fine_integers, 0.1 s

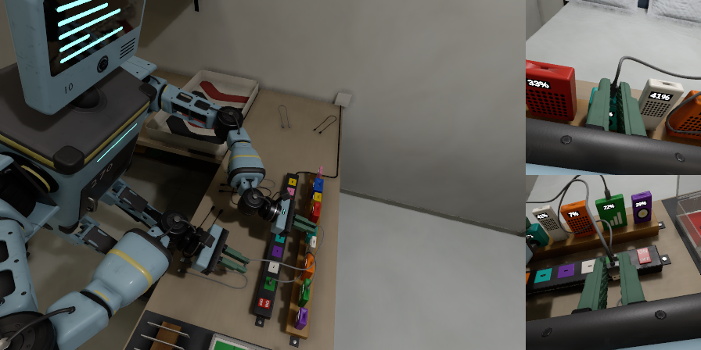R 584 -169 131, 90 0 -45, 0 -100 0, 14. L 752 16 102, 96 3 -28, 1 -100 -7, 9. Base. Camera 640 -422 767, -10 67 -73, 97 24 9
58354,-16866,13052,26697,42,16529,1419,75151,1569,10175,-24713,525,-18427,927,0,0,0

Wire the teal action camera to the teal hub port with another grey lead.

58444,-16874,12992,26701,40,16514,26,75261,1946,9016,-25426,162,-18278,0,4,-12,3
